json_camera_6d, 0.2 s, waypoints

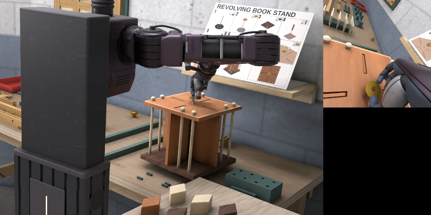R 117 -34 1722, -12 95 28, -18 -29 94, 17, tips 13 17 91, 15 56 92, 5 38 55, -8 36 48, -18 35 44. Base. Camera 696, 6 -96 -27
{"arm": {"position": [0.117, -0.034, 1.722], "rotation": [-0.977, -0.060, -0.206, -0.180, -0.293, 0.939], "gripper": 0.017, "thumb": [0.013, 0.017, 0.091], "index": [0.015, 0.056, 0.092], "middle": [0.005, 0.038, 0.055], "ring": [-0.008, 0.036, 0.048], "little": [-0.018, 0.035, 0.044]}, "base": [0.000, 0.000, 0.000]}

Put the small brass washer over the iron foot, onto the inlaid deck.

{"arm": {"position": [0.117, -0.032, 1.723], "rotation": [-0.976, -0.071, -0.208, -0.179, -0.294, 0.939], "gripper": 0.002, "thumb": [0.012, 0.019, 0.090], "index": [0.015, 0.051, 0.090], "middle": [0.005, 0.038, 0.055], "ring": [-0.008, 0.036, 0.048], "little": [-0.018, 0.035, 0.044]}, "base": [0.000, 0.000, 0.000]}
